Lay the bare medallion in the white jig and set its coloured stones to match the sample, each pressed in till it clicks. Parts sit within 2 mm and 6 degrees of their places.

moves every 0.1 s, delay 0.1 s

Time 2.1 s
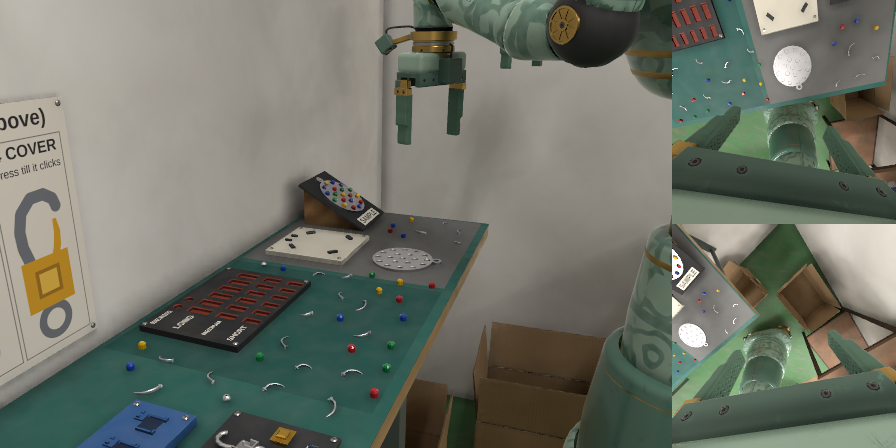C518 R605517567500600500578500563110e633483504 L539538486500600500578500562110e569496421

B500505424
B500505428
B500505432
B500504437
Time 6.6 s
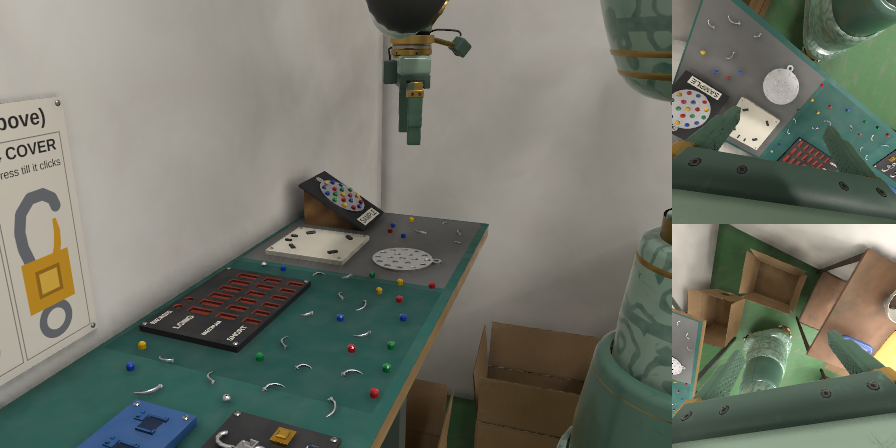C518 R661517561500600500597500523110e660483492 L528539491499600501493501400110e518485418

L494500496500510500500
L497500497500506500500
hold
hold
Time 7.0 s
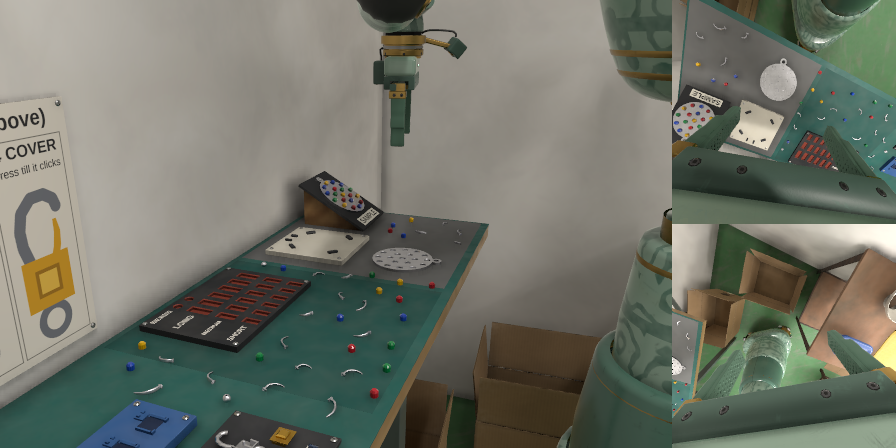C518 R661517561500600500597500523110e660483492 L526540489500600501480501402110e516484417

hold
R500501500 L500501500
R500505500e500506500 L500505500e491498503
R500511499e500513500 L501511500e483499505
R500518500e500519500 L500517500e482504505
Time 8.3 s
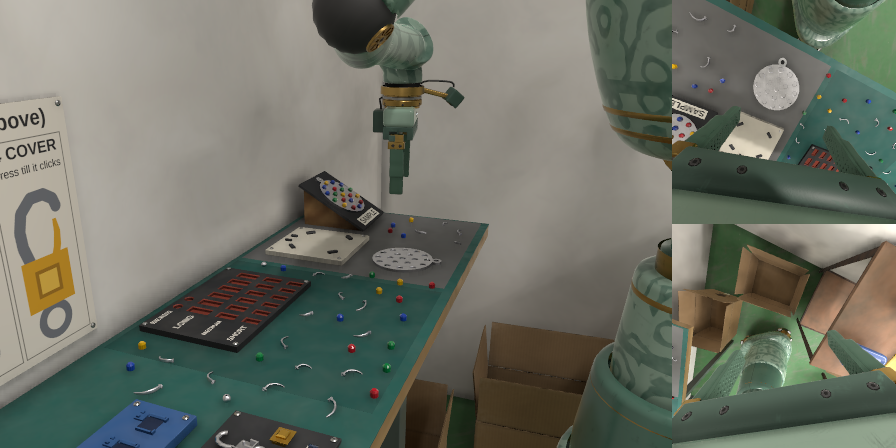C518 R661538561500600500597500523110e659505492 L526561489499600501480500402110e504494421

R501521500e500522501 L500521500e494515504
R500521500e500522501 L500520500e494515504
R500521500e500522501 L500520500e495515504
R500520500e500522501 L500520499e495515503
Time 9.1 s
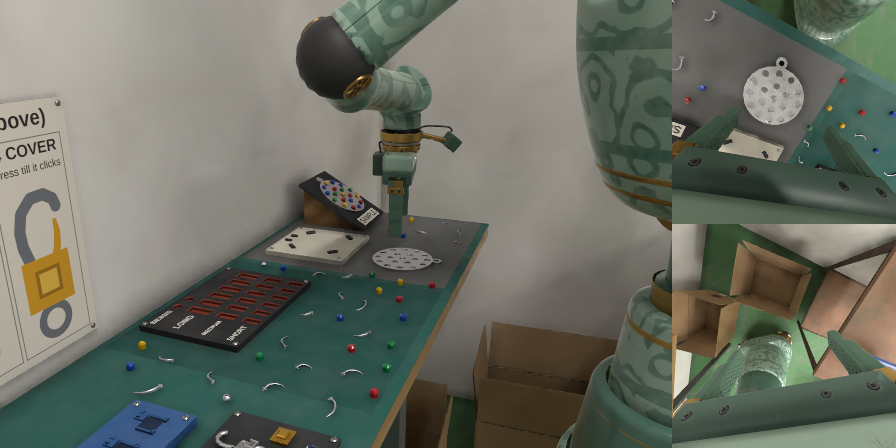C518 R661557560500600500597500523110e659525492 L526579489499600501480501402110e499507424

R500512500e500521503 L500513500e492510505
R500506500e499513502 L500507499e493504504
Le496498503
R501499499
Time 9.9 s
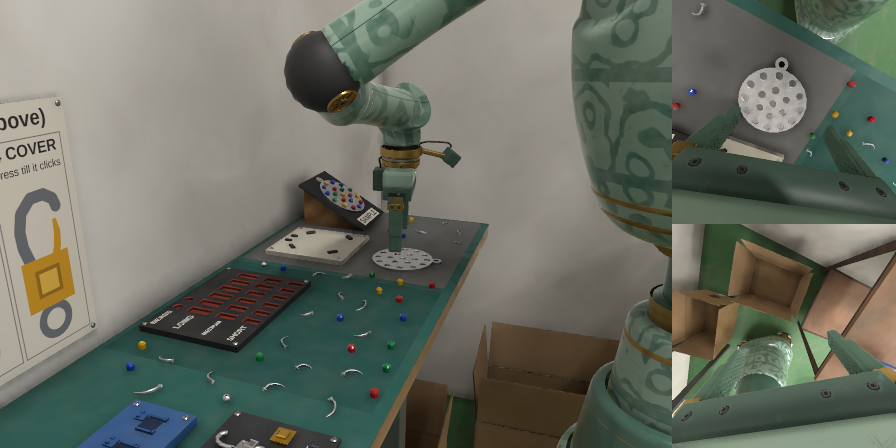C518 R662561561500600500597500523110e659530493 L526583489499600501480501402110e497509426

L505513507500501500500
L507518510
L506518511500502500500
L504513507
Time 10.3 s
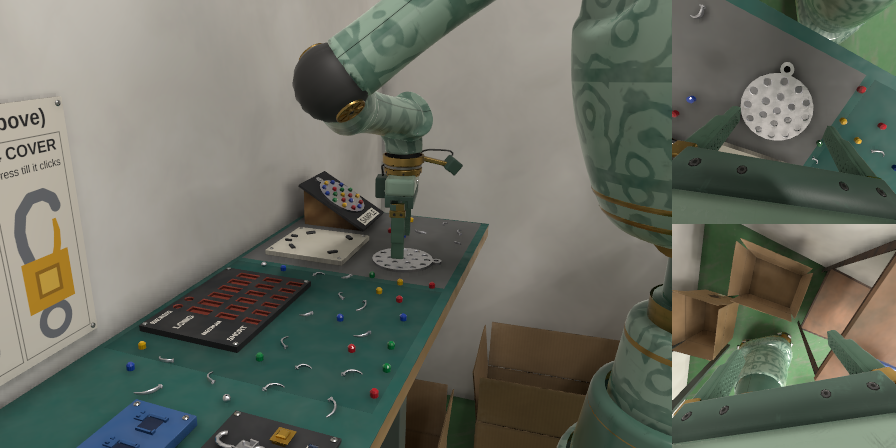C518 R662561561500600500597500523110e659530493 L528589493499600500479500402110e501514429

L502506503
hold
hold
L500503500
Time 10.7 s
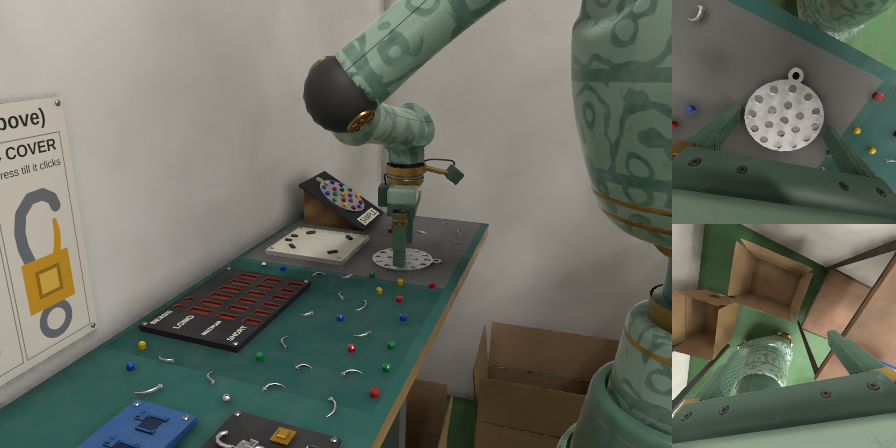C518 R662561561500600500597500523110e659530493 L528592494499600500478500402110e502516430

L500506499
L500508499
L500507500
L500504500
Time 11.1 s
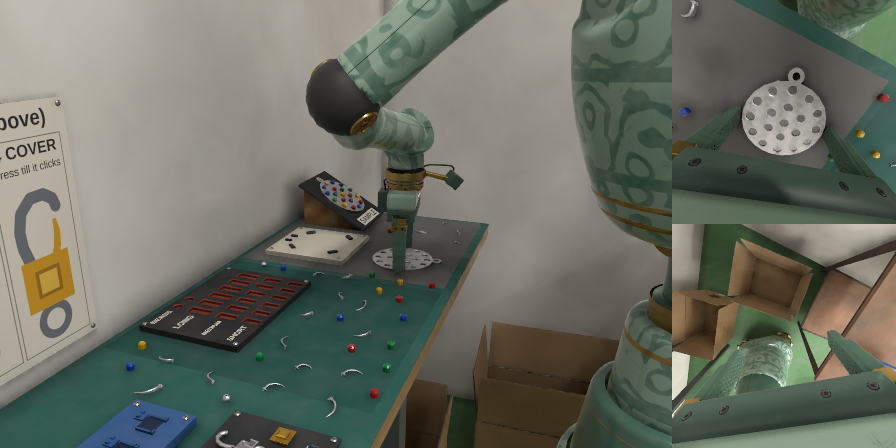C518 R662561561500600500597500523110e659530493 L528595494500600500478500402110e503517430

hold
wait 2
L500500500500500500485
hold
hold
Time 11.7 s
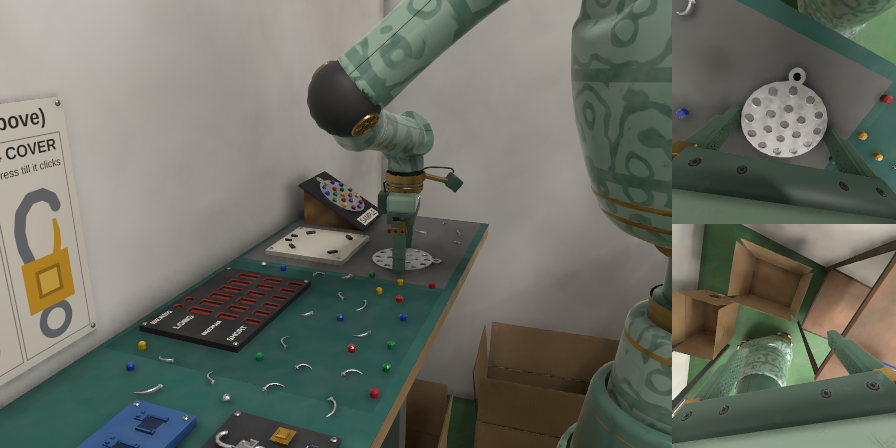C518 R662561561500600500597500523110e659530493 L528595494499600500478500402107e503517430

hold
L501494499
L501485499
L499482501500497500500
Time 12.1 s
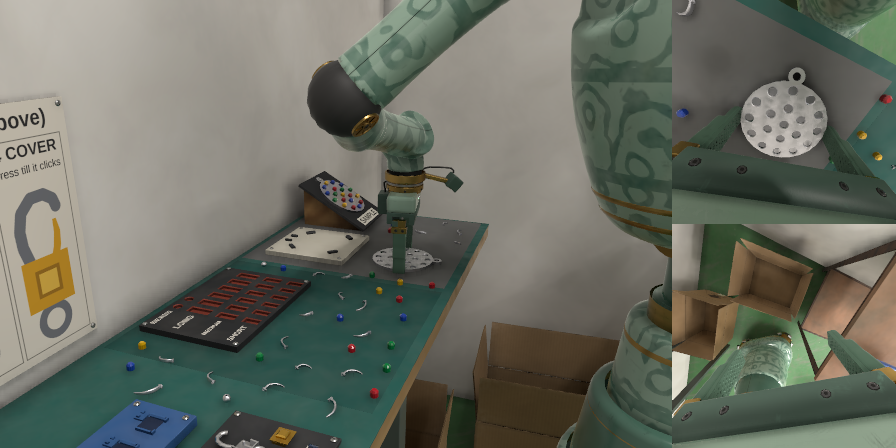C518 R661561561500600500597500523110e659530493 L528594494499600500478500402107e502516430

L497487502500493500500
L495492503500488500500
L494493503500484500500
L493493503500481500500
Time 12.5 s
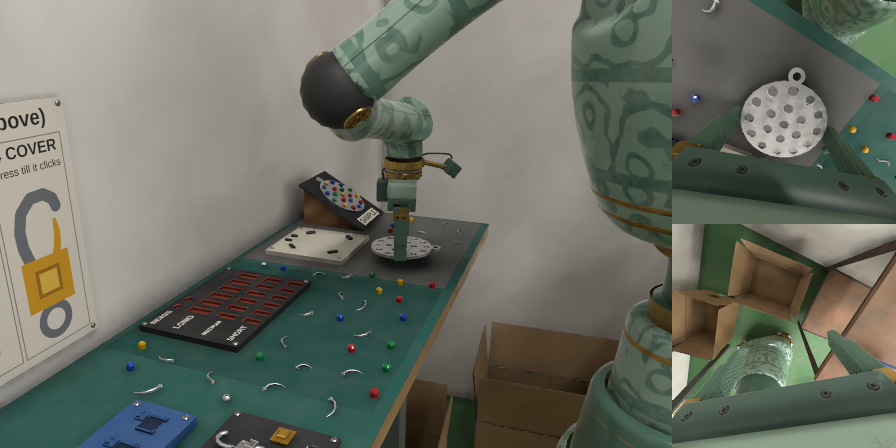C518 R662561561500600500597500523110e659530493 L527589495500600500492500400107e501514430

L493493503500481500500
L493494503500481500500
L492494503500481501500
L492494504500481501500
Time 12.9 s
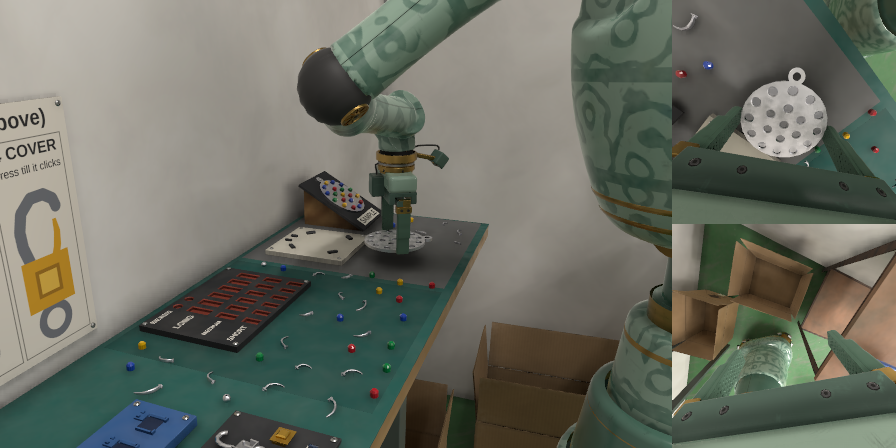C518 R662561561500600500597500523110e659530493 L524586496500600500521501402107e500513430

L492495504500481500500
L492496503500481500500
L491496504500481500500e501502499
L491496504500480500500e501502500
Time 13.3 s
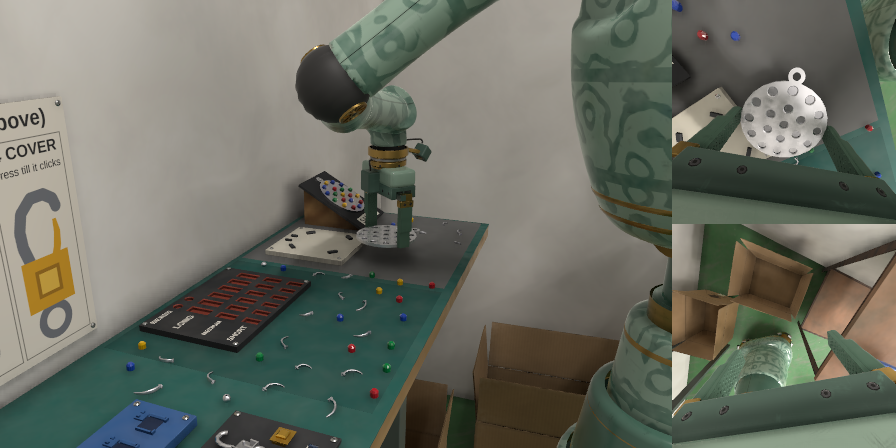C518 R662561561500600500597500523110e659530493 L520585498499600500548501412107e500513430

L492497503500481500500
L492497504501481500500
L492498504500481500500
L491498504500481500500
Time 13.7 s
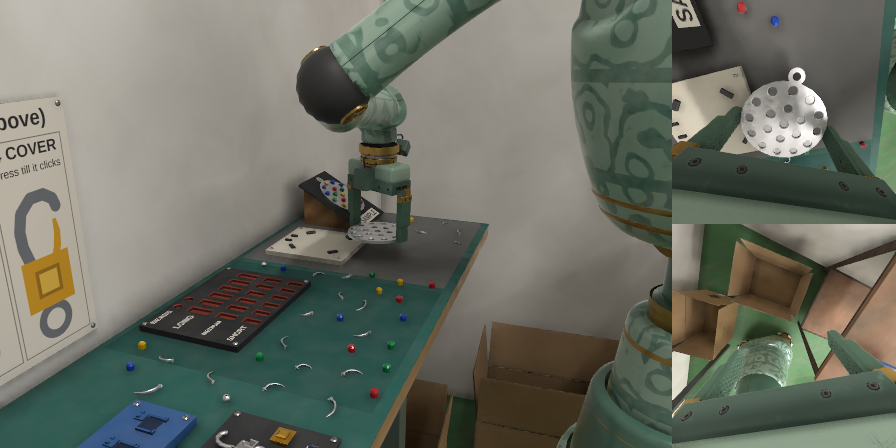C518 R662561561500600500597500523110e659530493 L516584500500600501572501430107e500513431

L491498504500481500500
L491499504500481500500
L492499504500481501500
L492499504501480501500
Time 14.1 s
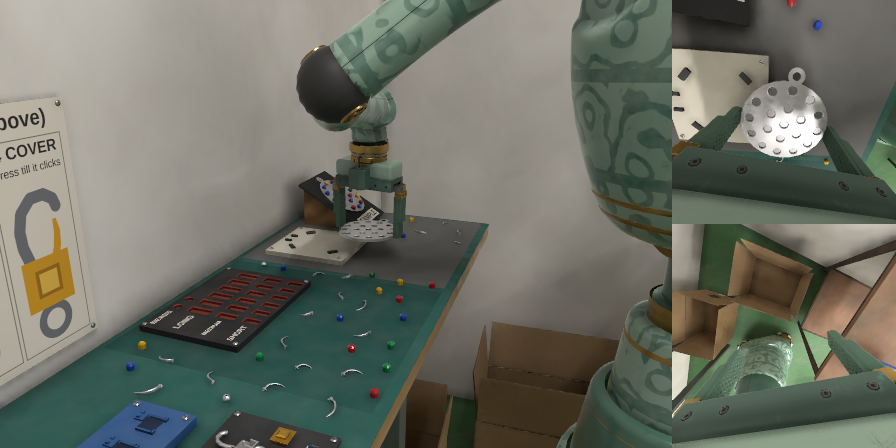C518 R661561561500600500597500523110e659530493 L512584502500600500589500454107e500513432

L492499504501481500500
L491499504500481500500
L491498504500481500500
L492499504500481500500
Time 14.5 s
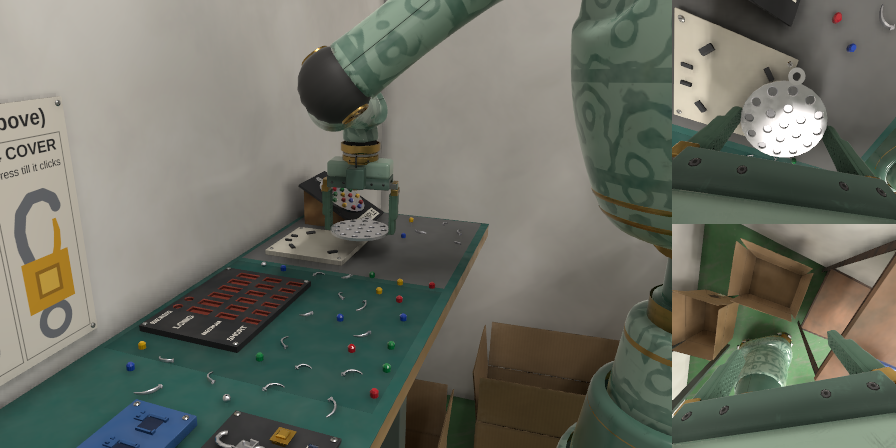C518 R661561561500600500597500523110e659530493 L508584504499600500598501482107e500513433

L492499504500481500500
L491499504500481500500
L491498504501481500500
L491499504501481500500
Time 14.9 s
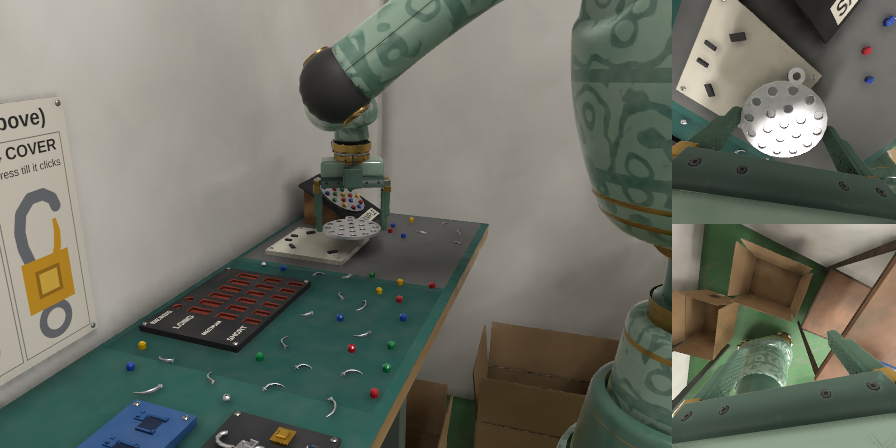C518 R662561561500600500597500523110e659530493 L505584506500600500599500511107e500514435

L491499504500481501500
L491500504500481501500
L492500504500481500500
L492500504500481500500
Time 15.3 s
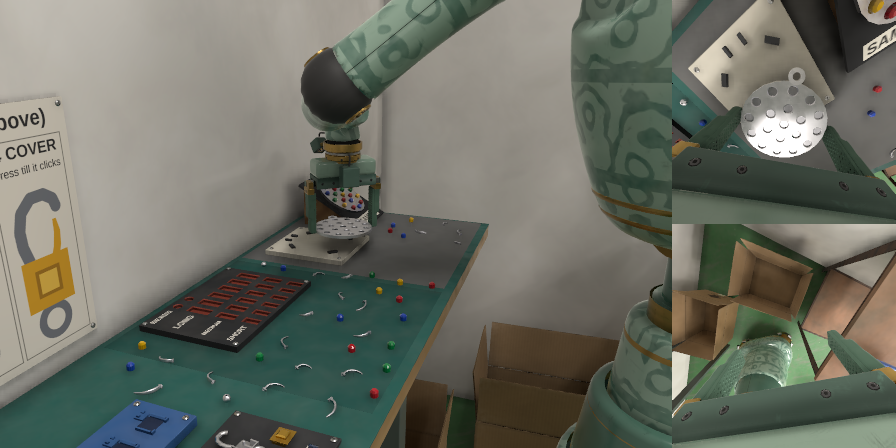C518 R662561561500600500597500523110e659530493 L501584507499600500592501539107e501514436

L491500504500480500500
L491501504501480500500
L492501504501481500500
L492501504500481500500
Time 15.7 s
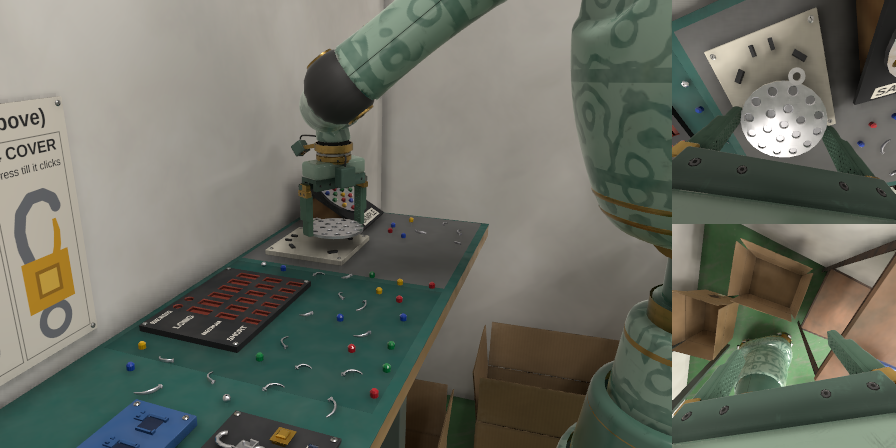C518 R661561561500600500597500523110e659530493 L497585509500600501576500565107e502515438

L492501504500481500500e505504505
L492501503500481501500
L493501502500481501500
L494500503500483500500
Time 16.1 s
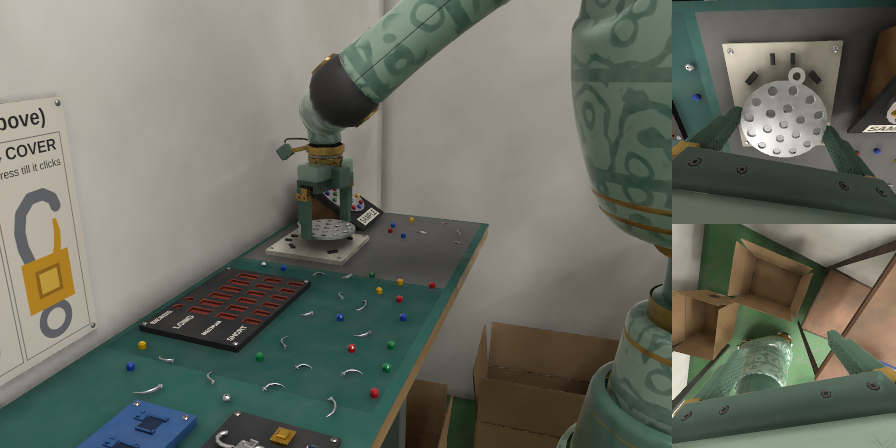C518 R661561561500600500597500523110e659530493 L493586511499600500554500584107e504516441

L495500502501487500500
L497499501501492500500
L499499500500496500500
hold
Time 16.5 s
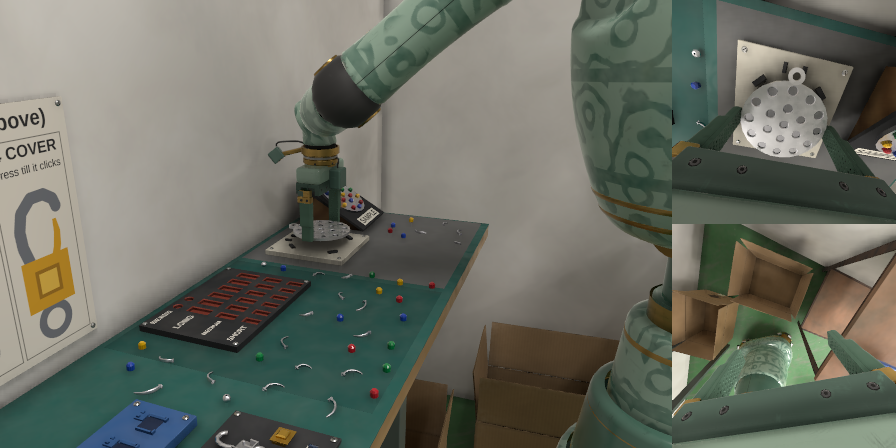C518 R661561561500600500597500523110e659530493 L491587512500600501539499592107e504516442

hold
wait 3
L501498500
hold
hold
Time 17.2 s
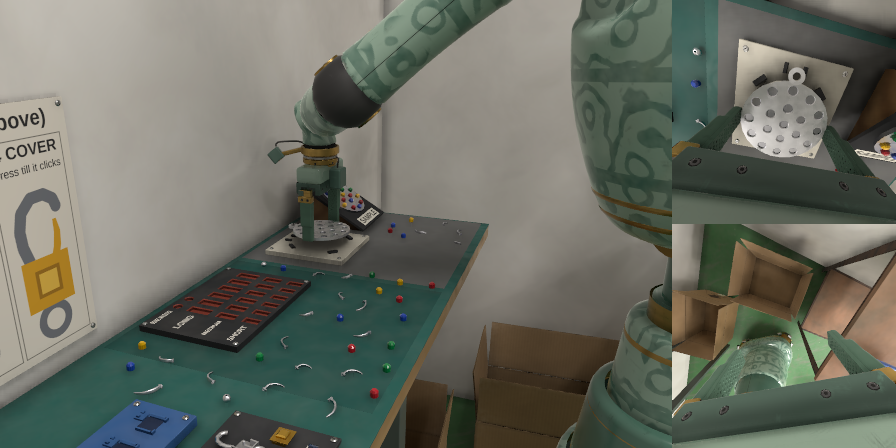C518 R661561561500600500597500523110e659530493 L492586512500600500538500592107e504516442

hold
L500505499
L500511499
L501511500
L500507500
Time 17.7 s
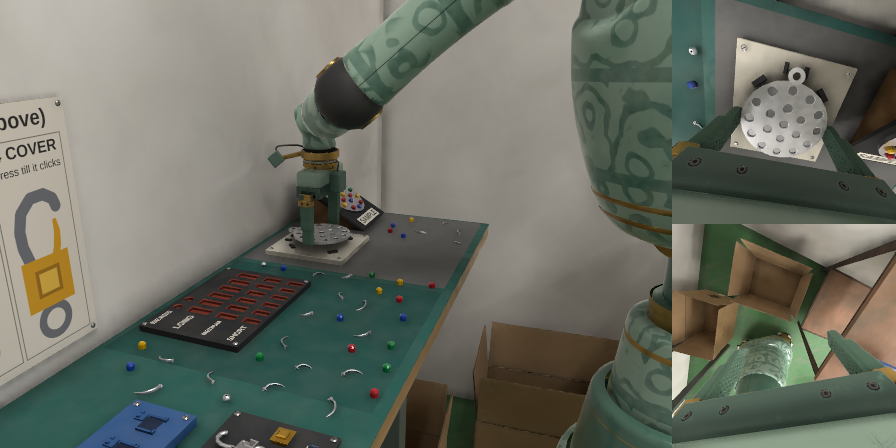C518 R661561561500600500597500523110e659530493 L492590512500600500538500592107e505517443

L500505499
L501504499
L501502500
hold
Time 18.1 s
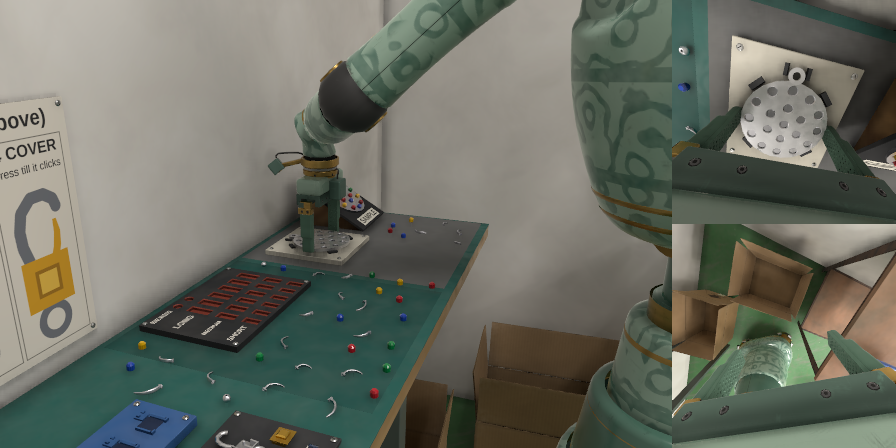C518 R661561561500600500597500523110e659530493 L491592512500600501538499592107e506518443

hold
L501499500
L501498500
L501499501
L501501501
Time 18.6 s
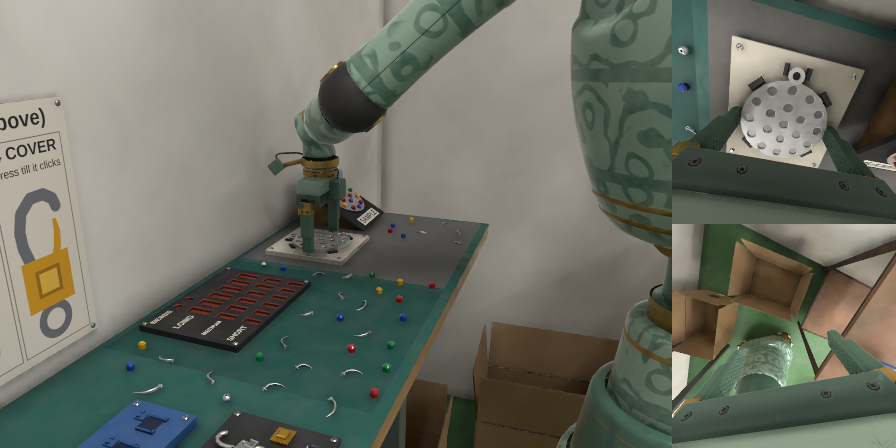C518 R661561561500600500597500523110e659530493 L491592512500600500538500592107e506518443

L501502500
hold
hold
L501500500
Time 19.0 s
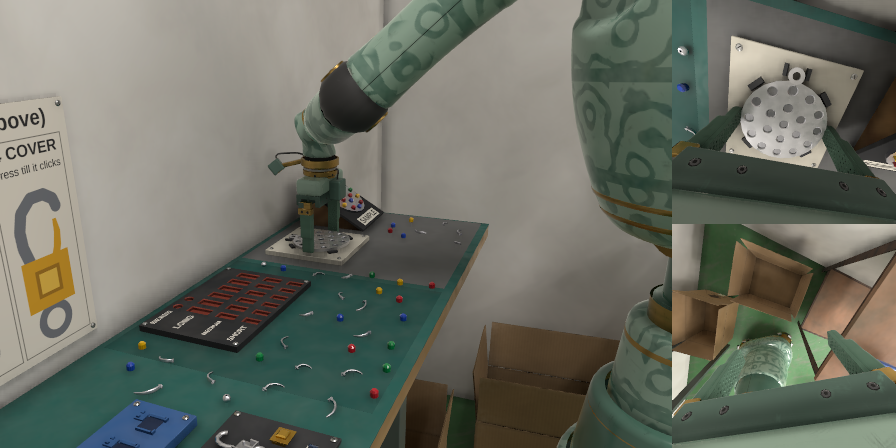C518 R662561561500600500597500523110e659530493 L491592512500600501538499592107e506518443

L501498499
L501500499
L501501499
L501501500
hold
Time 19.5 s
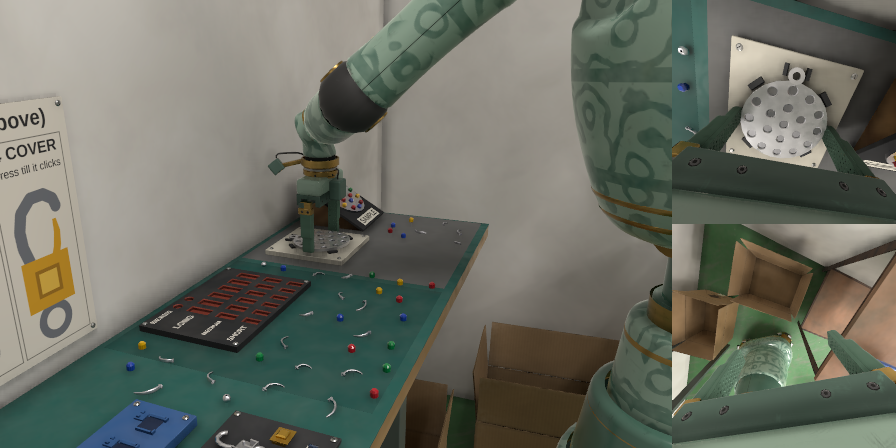C518 R662561561500600500597500523110e659530493 L491592512500600501538499592107e506518443

hold
L500500499
L500498499
L500499499
L500501500
L500501500
hold
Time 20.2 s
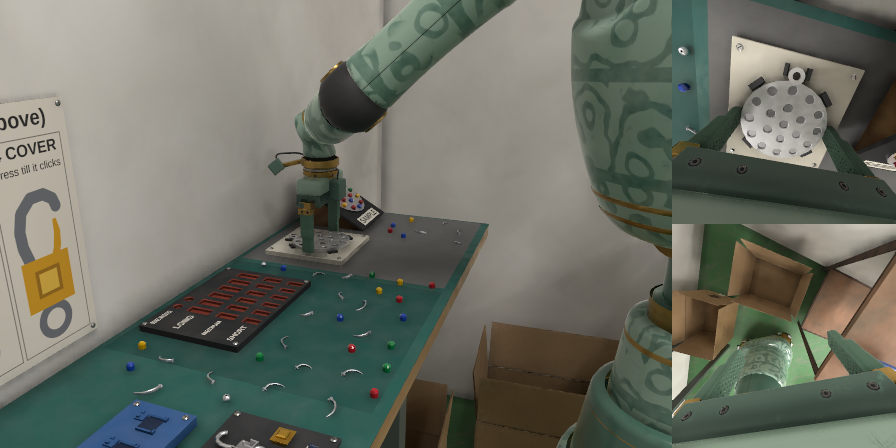C518 R662561561500600500597500523110e659530493 L491592512499600501538500592107e506518443

hold
L500501500500500500510
hold
L500499499
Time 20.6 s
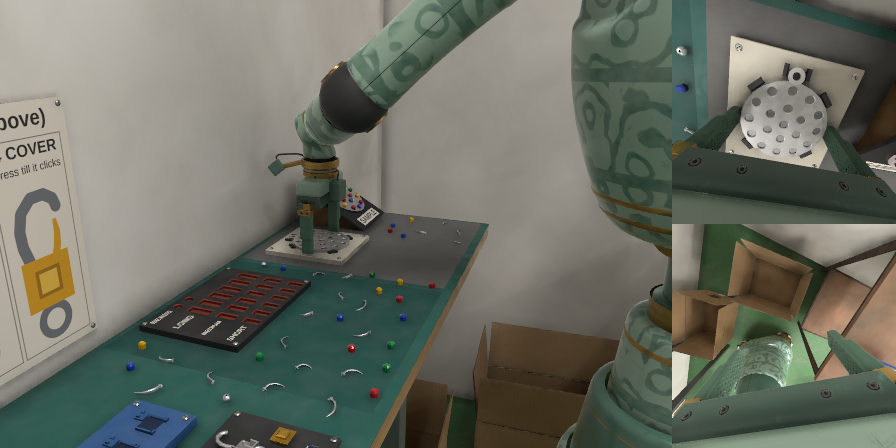C518 R662561561500600500597500523110e659530493 L491592512499600501538499592110e506518443

L500496499
L500492500
L500487500
L500487500
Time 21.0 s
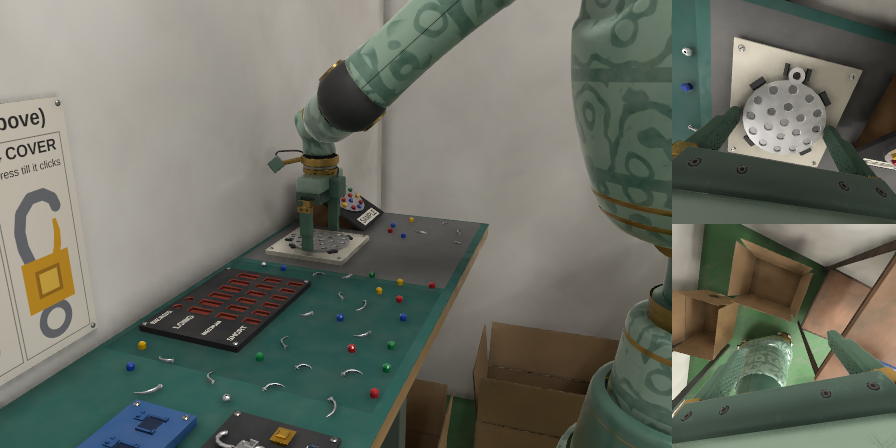C518 R662561561500600500597500523110e659530493 L491589512499600501538499592110e505517442

L500493499
hold
hold
L496496493501500503460
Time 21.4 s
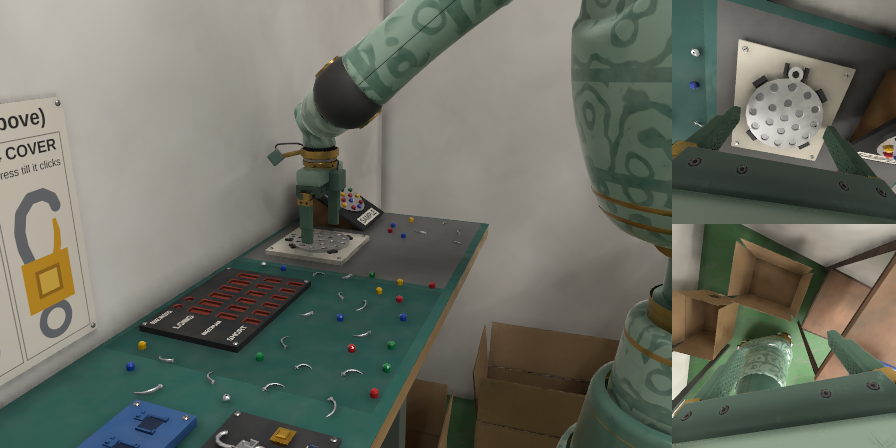C518 R662561561500600500597500523110e659530493 L491588512499600501538500592110e504516442

L491492485502500506460
L485490476503500508460
L482491471504500510460
L480495467505500511460
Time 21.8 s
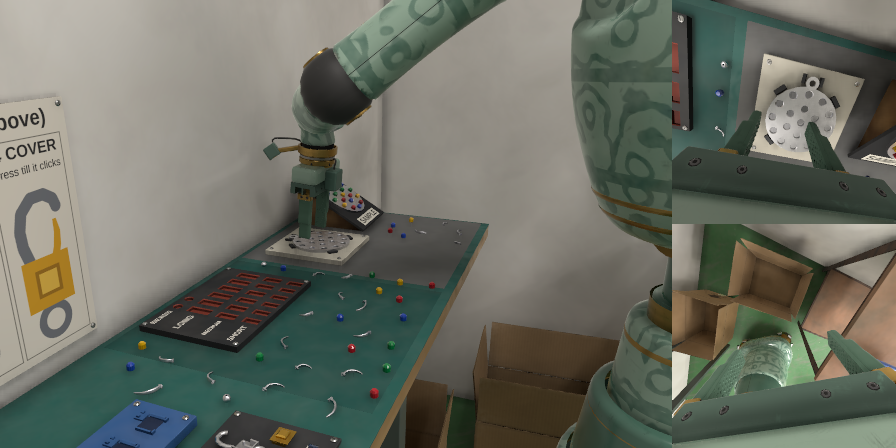C518 R661561561500600500597500523110e659530493 L485584503487599505538500592030e499512430

L478499465505500511487
L479505466505500511500
L482510471504500511500
L487511478503500509500
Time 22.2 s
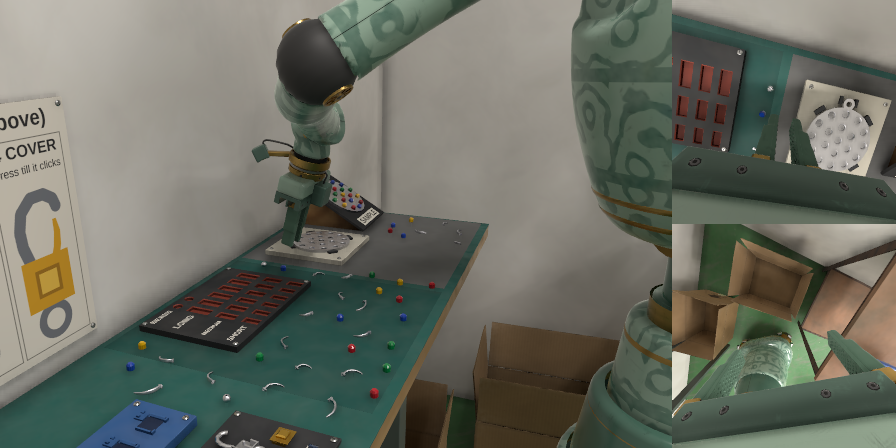C518 R662561560500600500597500523110e659530493 L477586489471595512538500592017e495505416

L491509485503500507500
L495506492
L499502497
hold
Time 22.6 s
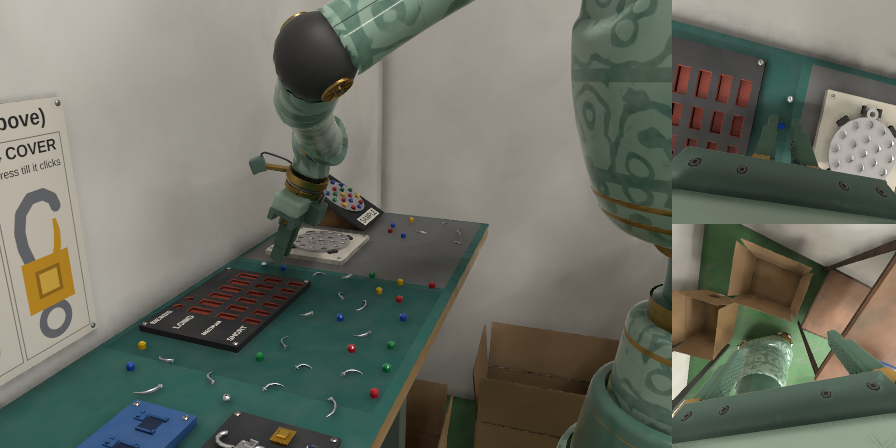C518 R662561561500600500597500523110e659530493 L474589485465593515538500592017e495504412

hold
L500505500
L500510501500500501500
L500510501
L500508500
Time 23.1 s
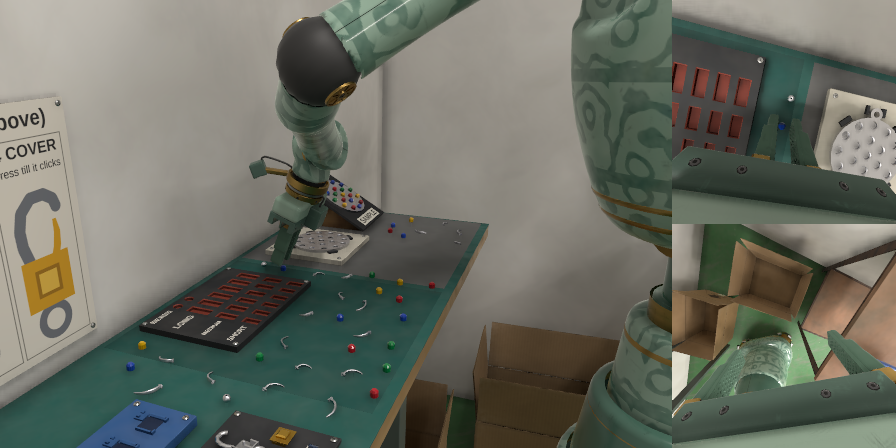C518 R662561561500600500597500523110e659530493 L474592485465592515538500592017e497507413

hold
hold
hold
L500500500500500500483
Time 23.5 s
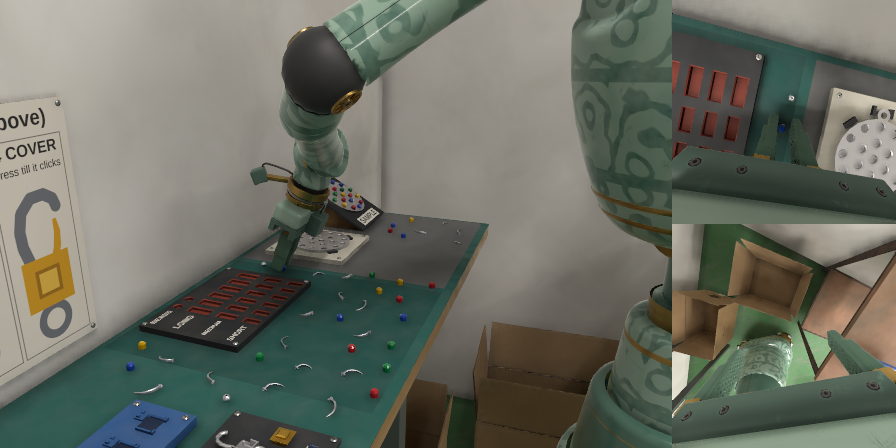C518 R662561561500600500597500523110e659530493 L474593485464592515538500592017e497508413

hold
hold
hold
L500495499
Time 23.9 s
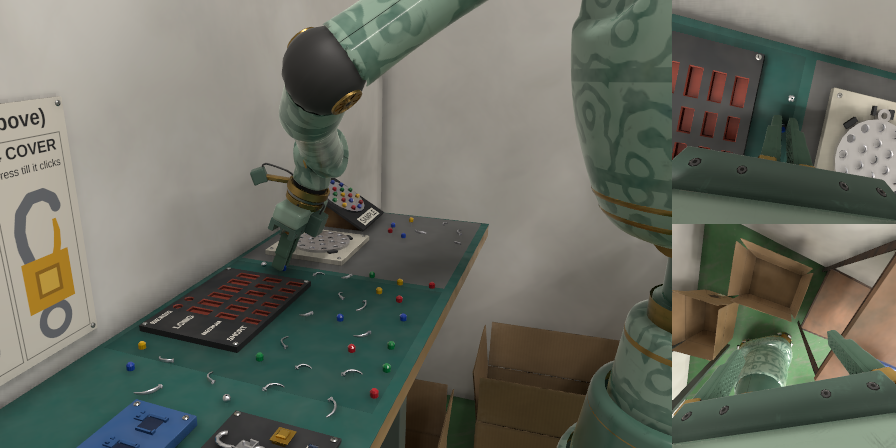C518 R662561561500600500597500523110e659530493 L474593485465592515538500592008e497508413

L500488499
L504484503
L511483510
L518484517
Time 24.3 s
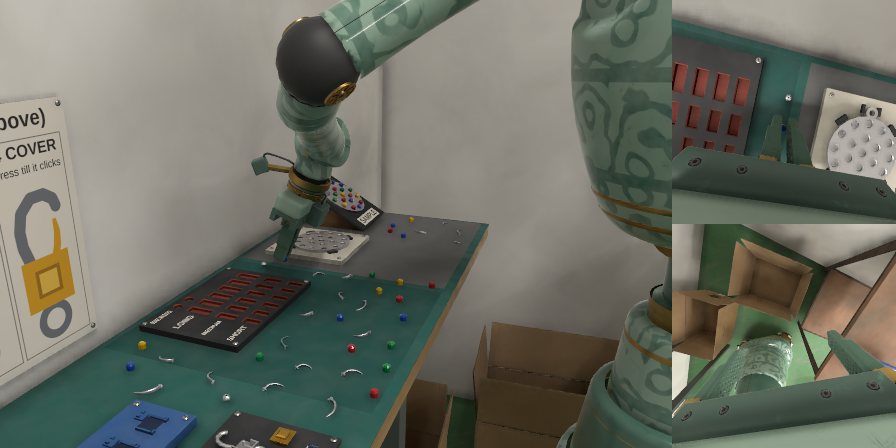C518 R661561561500600500597500523110e659530493 L476587487465592515539500592008e496505413

L526487524
L531491528
L532496529
L531501528
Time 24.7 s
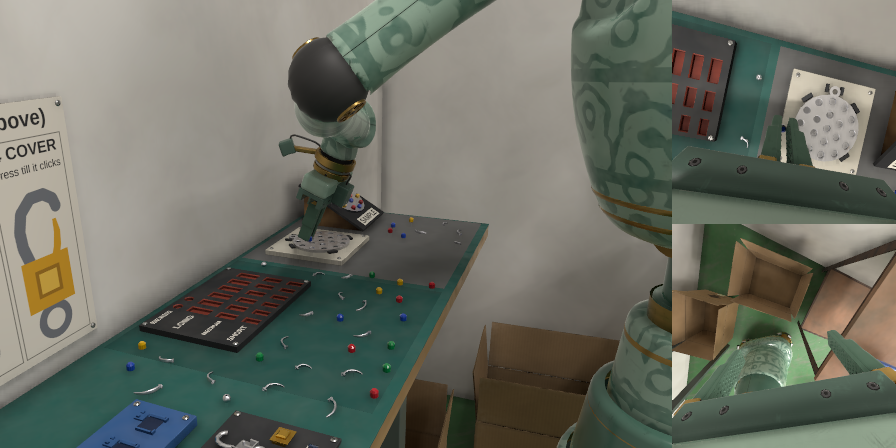C518 R662561561500600500597500523110e659530493 L488583498465592514538500592008e500513420

L529504526
L524506521
L518506516
L511504509
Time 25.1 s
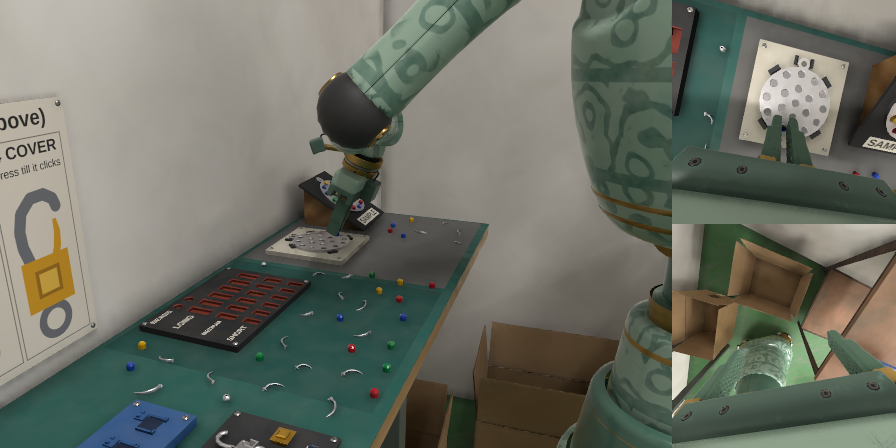C518 R662561561500600500597500523110e659530493 L499586507465592514538500592008e507522429

L505501504
hold
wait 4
L499500499
hold
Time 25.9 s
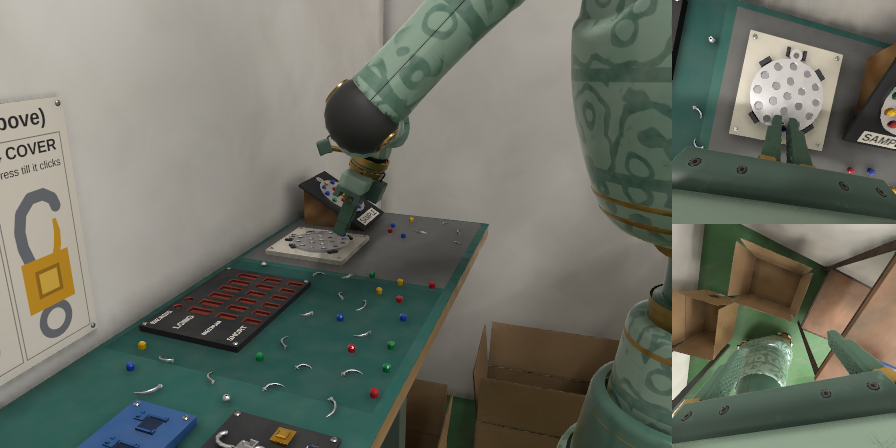C518 R662561561500600500597500523110e659530493 L500586508465592515538500592008e508522430

hold
hold
L500505499
L500510499
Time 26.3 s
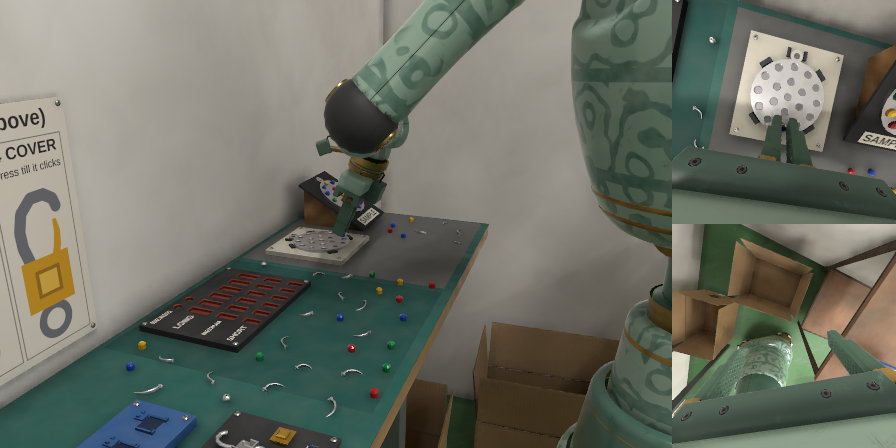C518 R662561561500600500597500523110e659530493 L500587508465592515538500592008e508522430

L500511500
L500509500
L499510500
L499512500
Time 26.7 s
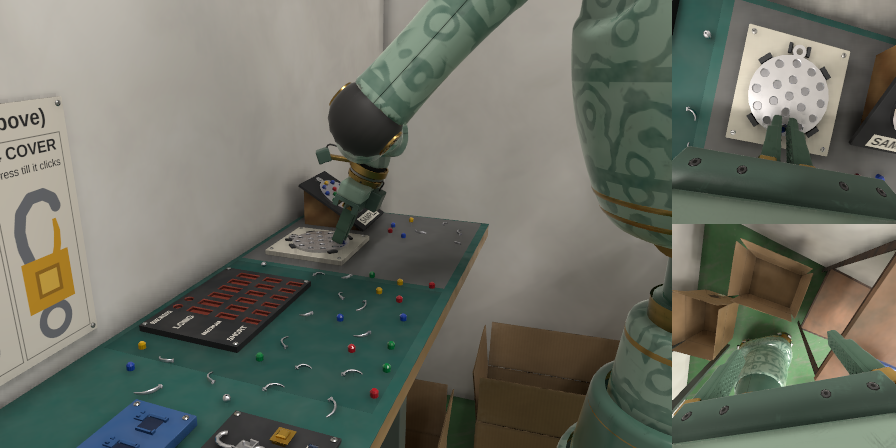C518 R662561560500600500597500523110e659530493 L500590508464592515538500592008e509523430

L499507500
L500502500
L501501500
hold
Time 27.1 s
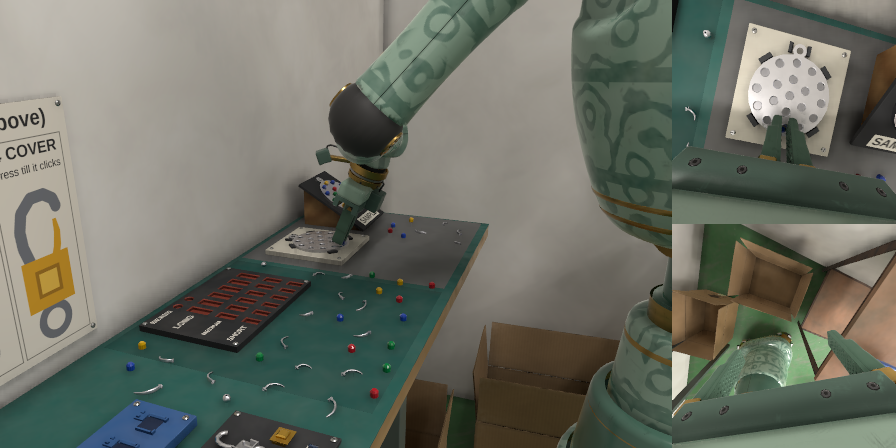C518 R661561561500600500597500523110e659530493 L499590508464592514538500592008e509524430

hold
hold
L501501500500501499510
L501501500500500499506
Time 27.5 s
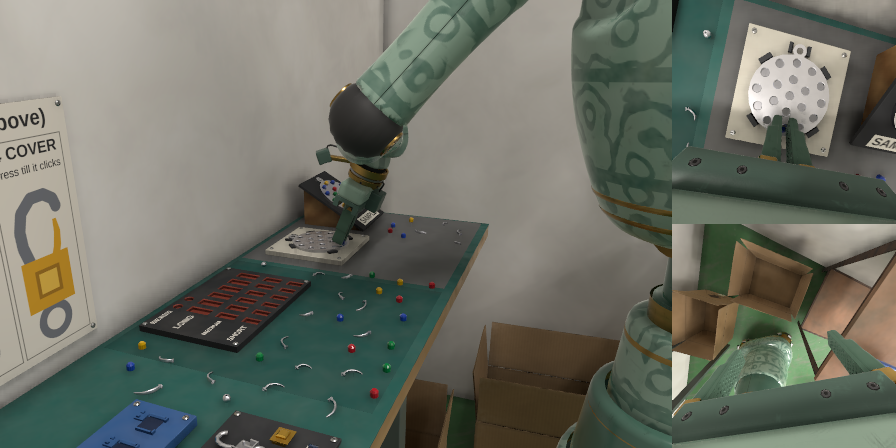C518 R662561561500600500597500523110e659530493 L500590508465592515539500592018e509523430

L500501499500500500500
hold
L500500500
L500494500
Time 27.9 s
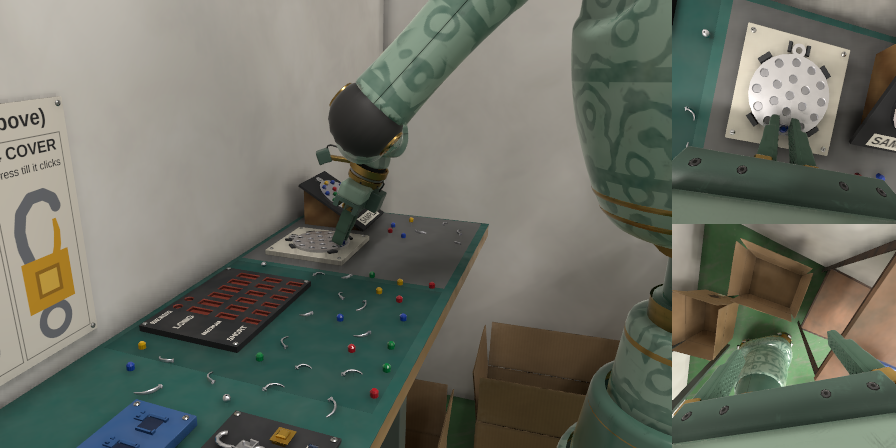C518 R662561561500600500597500523110e659530493 L500590508465592515539500592014e509523430

L501488501
L508486508
L516488516
L523491524e512508524
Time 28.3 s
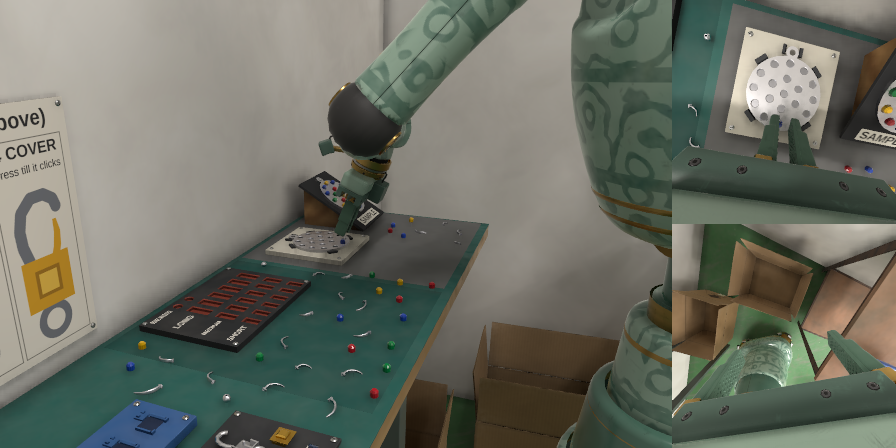C518 R662561561500600500597500523110e659530493 L503585512465592515539500592014e510524433

R500500500 L528493528
L530496530
L530500530
L528505528
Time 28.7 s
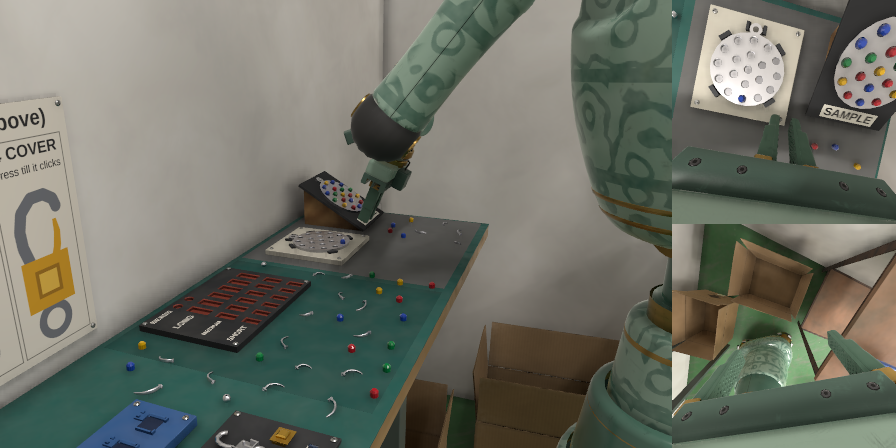C518 R661561561500600500597500523110e659530493 L515584524465592515539500592014e519528446

L525510524
L518511518
L512509512
L506505506
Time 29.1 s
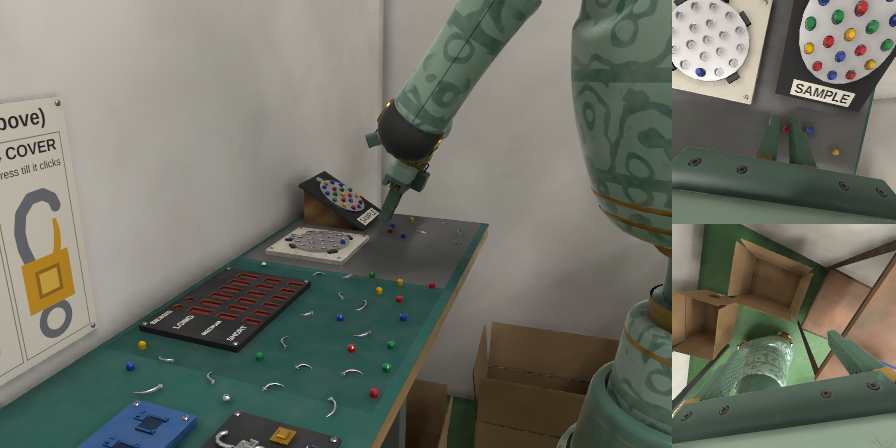C518 R661561561500600500597500523110e659530493 L524588533465592514538500592014e527530454

hold
hold
hold
L500505500500500500503
L499509500
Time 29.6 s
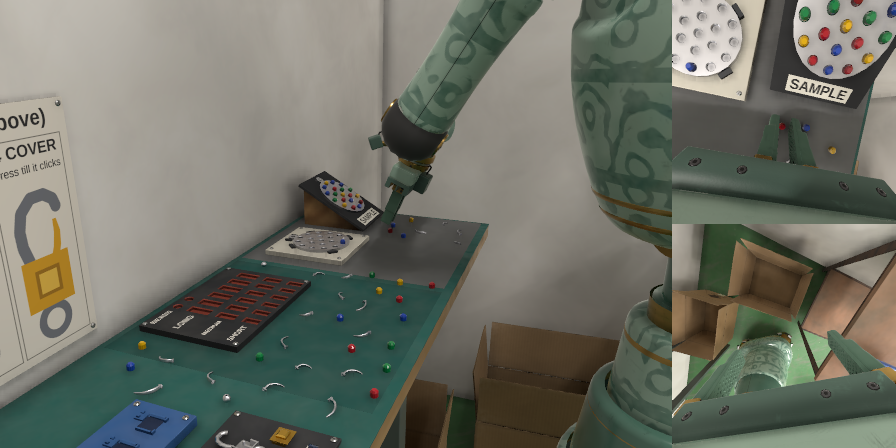C518 R661561561500600500597500523110e659530493 L524589533465592515539500592014e528530455

L499510500
L500508500
L501505500
hold
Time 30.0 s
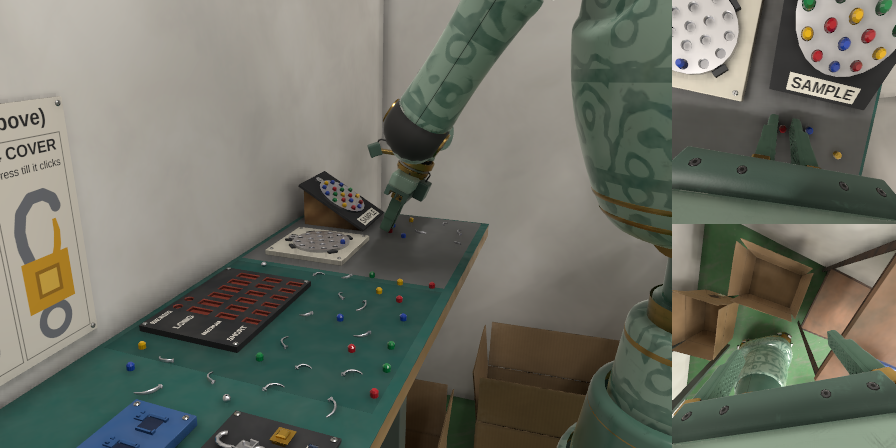C518 R661561561500600500597500523110e659530493 L524593533465592515539500592017e528530455

hold
hold
L500499499500500500483
hold
